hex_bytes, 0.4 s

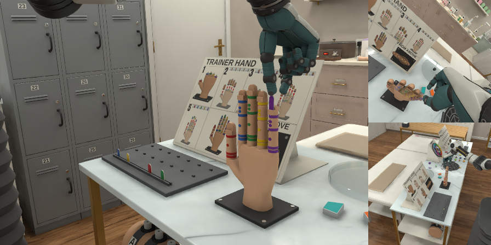R 159 91 592, -9 99 -7, 78 11 62, 7, tips 15 31 124, 16 63 125, 7 43 74, -10 40 66, -22 39 60. Base. Camera 331, -1 24 97, 100 5 0

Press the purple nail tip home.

807806884800800800EC9800800800800800800800800800800800800800800800800800800
